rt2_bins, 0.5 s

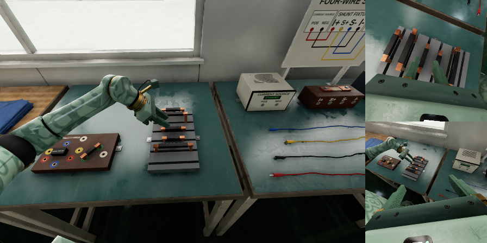R 364 -212 415, 55 60 -58, 78 -61 11, 110. L 549 204 96, 28 -57 -77, -89 -45 0, 34. Base. Camera 159 23 517, 68 20 -71, 28 -96 0

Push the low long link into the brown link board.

0 128 128 128 128 128 128 0 140 111 121 127 127 102 175 128 128 128
